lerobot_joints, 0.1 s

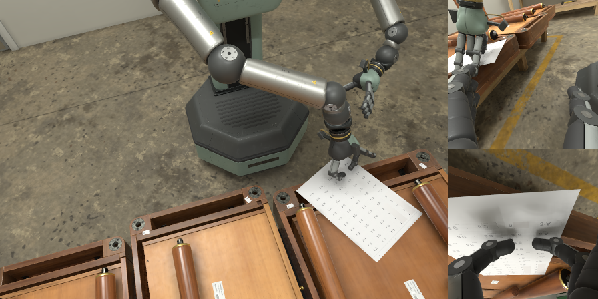R joints 72 -13 -99 52 -58 -25 34, 588 175 112, 34 14 -93, -44 90 -2, 22, tips 0 -20 129, 23 101 130, 0 19 131, -23 101 131. L joints -41 48 12 102 -44 36 84, 344 288 138, 50 -83 -27, -86 -42 -29, 126, tips 0 76 145, 23 -74 147, 0 -74 147, -23 -74 147. Torso joints 394. Camera 1102 -247 1103, -59 6 -81, 24 96 -10
{"right_j1.pos": 71.5, "right_j2.pos": -13.1, "right_j3.pos": -98.8, "right_j4.pos": 52.3, "right_j5.pos": -57.7, "right_j6.pos": -25.2, "right_j7.pos": 33.6, "right_grip.pos": 17, "right_thumb_x.pos": 0.0, "right_thumb_y.pos": -20.3, "right_thumb_z.pos": 128.6, "right_index_x.pos": 23.0, "right_index_y.pos": 101.5, "right_index_z.pos": 130.0, "right_middle_x.pos": 0.0, "right_middle_y.pos": 19.0, "right_middle_z.pos": 130.6, "right_ring_x.pos": -23.0, "right_ring_y.pos": 101.2, "right_ring_z.pos": 130.5, "left_j1.pos": -40.6, "left_j2.pos": 48.0, "left_j3.pos": 11.5, "left_j4.pos": 101.7, "left_j5.pos": -44.1, "left_j6.pos": 36.0, "left_j7.pos": 84.4, "left_grip.pos": 100, "left_thumb_x.pos": 0.0, "left_thumb_y.pos": 75.8, "left_thumb_z.pos": 144.9, "left_index_x.pos": 23.0, "left_index_y.pos": -74.1, "left_index_z.pos": 146.5, "left_middle_x.pos": 0.0, "left_middle_y.pos": -74.1, "left_middle_z.pos": 146.5, "left_ring_x.pos": -23.0, "left_ring_y.pos": -74.1, "left_ring_z.pos": 146.5, "t1.pos": 393.6}

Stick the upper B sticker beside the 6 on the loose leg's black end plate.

{"right_j1.pos": 71.1, "right_j2.pos": -13.5, "right_j3.pos": -99.2, "right_j4.pos": 51.5, "right_j5.pos": -57.1, "right_j6.pos": -25.2, "right_j7.pos": 33.1, "right_grip.pos": 17, "right_thumb_x.pos": 0.0, "right_thumb_y.pos": -20.0, "right_thumb_z.pos": 129.1, "right_index_x.pos": 23.0, "right_index_y.pos": 102.7, "right_index_z.pos": 128.8, "right_middle_x.pos": 0.0, "right_middle_y.pos": 18.8, "right_middle_z.pos": 130.7, "right_ring_x.pos": -23.0, "right_ring_y.pos": 103.2, "right_ring_z.pos": 128.5, "left_j1.pos": -40.5, "left_j2.pos": 48.0, "left_j3.pos": 11.5, "left_j4.pos": 101.7, "left_j5.pos": -44.2, "left_j6.pos": 36.0, "left_j7.pos": 84.4, "left_grip.pos": 100, "left_thumb_x.pos": 0.0, "left_thumb_y.pos": 75.8, "left_thumb_z.pos": 144.8, "left_index_x.pos": 23.0, "left_index_y.pos": -74.1, "left_index_z.pos": 146.5, "left_middle_x.pos": 0.0, "left_middle_y.pos": -74.1, "left_middle_z.pos": 146.5, "left_ring_x.pos": -23.0, "left_ring_y.pos": -74.1, "left_ring_z.pos": 146.5, "t1.pos": 393.5}
